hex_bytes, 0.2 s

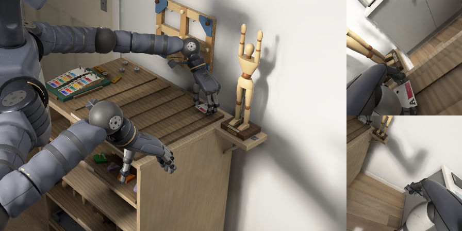R -40 852 1114, 0 100 0, 84 0 55, 96, tips 15 -12 123, 21 106 124, 4 106 125, -13 107 122, -28 104 102. L 150 1070 1788, 0 100 0, -65 0 76, 52, tips 15 -12 125, 24 -78 125, 7 -80 126, -10 -41 57, -22 -40 52. Base. Camera 1109, 2 53 85, 100 -4 0

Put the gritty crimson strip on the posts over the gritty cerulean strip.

8008008008008008000008008008008008008008008008008008008008008008008338636BC8008008009D48008008008008008008008008007F57F37F2800800800800800800
